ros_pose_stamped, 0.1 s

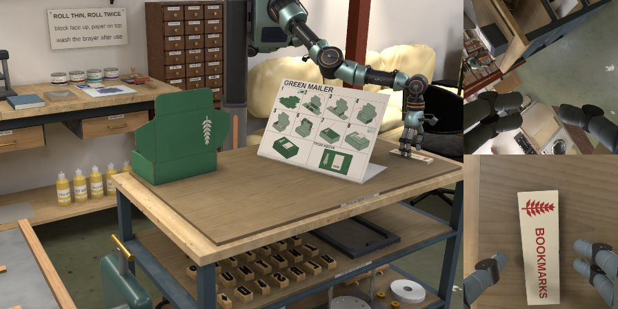R 474 -655 46, 4 -4 -100, -78 -62 0, 73, tips 0 -45 146, 12 44 147, -12 44 147. L 369 142 194, 27 -77 -58, 32 64 -70, 34, tips 0 26 129, 12 -25 130, -12 -25 130. Base. Camera -340 -2313 636, 9 94 -33, 100 -9 0
right_pose: {position: {x: 0.4741, y: -0.6551, z: 0.0460}, orientation: {x: 0.901, y: -0.434, z: 0.025, w: 0.011}}
right_gripper: {position: 0.0727}
right_thumb: {thumb_x: 0.0000, thumb_y: -0.0455, thumb_z: 0.1456}
right_index: {index_x: 0.0115, index_y: 0.0443, index_z: 0.1466}
right_middle: {middle_x: -0.0115, middle_y: 0.0444, middle_z: 0.1469}
left_pose: {position: {x: 0.3686, y: 0.1424, z: 0.1941}, orientation: {x: 0.091, y: 0.885, z: -0.413, w: 0.195}}
left_gripper: {position: 0.0339}
left_thumb: {thumb_x: 0.0000, thumb_y: 0.0259, thumb_z: 0.1294}
left_index: {index_x: 0.0115, index_y: -0.0250, index_z: 0.1305}
left_middle: {middle_x: -0.0115, middle_y: -0.0252, middle_z: 0.1305}
base: {forward: 0.0000, left: 0.0000, turn_left: 0.000}

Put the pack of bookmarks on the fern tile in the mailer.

right_pose: {position: {x: 0.4742, y: -0.6552, z: 0.0364}, orientation: {x: 0.901, y: -0.434, z: 0.025, w: 0.011}}
right_gripper: {position: 0.0734}
right_thumb: {thumb_x: 0.0000, thumb_y: -0.0459, thumb_z: 0.1456}
right_index: {index_x: 0.0115, index_y: 0.0447, index_z: 0.1466}
right_middle: {middle_x: -0.0115, middle_y: 0.0444, middle_z: 0.1465}
left_pose: {position: {x: 0.3686, y: 0.1425, z: 0.1941}, orientation: {x: 0.091, y: 0.885, z: -0.414, w: 0.195}}
left_gripper: {position: 0.0341}
left_thumb: {thumb_x: 0.0000, thumb_y: 0.0258, thumb_z: 0.1294}
left_index: {index_x: 0.0115, index_y: -0.0251, index_z: 0.1307}
left_middle: {middle_x: -0.0115, middle_y: -0.0255, middle_z: 0.1301}
